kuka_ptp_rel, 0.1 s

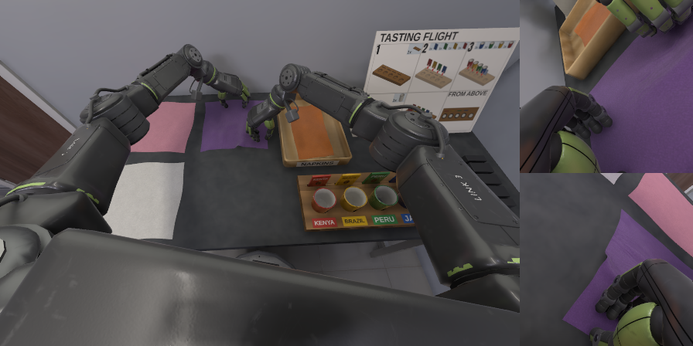R joints 75 0 -87 49 104 -65 -62, 525 82 16, 2 -10 -99, -21 97 -10, 16, tips 15 31 125, 21 62 125, 4 62 125, -13 62 122, -28 65 109. L joints 70 26 -68 37 105 -61 -85, 663 210 17, 23 1 -97, -21 98 -4, 53, tips 15 -13 125, 21 -81 125, 4 -81 125, -13 -81 121, -27 -83 109. Torso joints 438. Base. Head 10 60. Camera 90 14 540, 49 9 -87, 17 -98 0

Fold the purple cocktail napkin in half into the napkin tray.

R: GRIP(15.2)
L: GRIP(52.4)
